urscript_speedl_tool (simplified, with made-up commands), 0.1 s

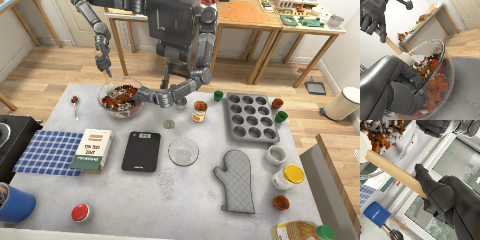R -400 603 701, -55 26 -79, 83 23 -51, 0, tips 63 98 76, 23 44 58, 6 45 53, -12 42 47, -28 38 44. L -176 762 674, -34 91 24, 74 42 -52, 0, tips 15 -38 123, 22 -55 126, 2 -49 124, -12 -48 122, -29 -49 109. Base. Camera 865, 3 82 57, 100 -4 0

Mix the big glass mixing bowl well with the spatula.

right: speedl(in_tool([0.080, 0.045, 0.022, -0.08, 0.01, 0.28]), a=5)
right: rq_move(255)
right: set_thumb([0.000, 0.000, 0.000])
right: set_index([0.000, 0.000, 0.000])
right: set_middle([0.000, 0.000, 0.000])
right: set_ring([0.000, 0.000, 0.000])
right: set_little([0.000, 0.000, 0.000])
left: speedl(in_tool([0.000, 0.000, 0.000, 0.00, 0.00, 0.00]), a=5)
left: rq_move(255)
left: set_thumb([0.000, 0.000, 0.000])
left: set_index([0.000, 0.000, 0.000])
left: set_middle([0.000, 0.000, 0.000])
left: set_ring([0.000, 0.000, 0.000])
left: set_little([0.000, 0.000, 0.000])
set_base([0.000, 0.000, 0.00])
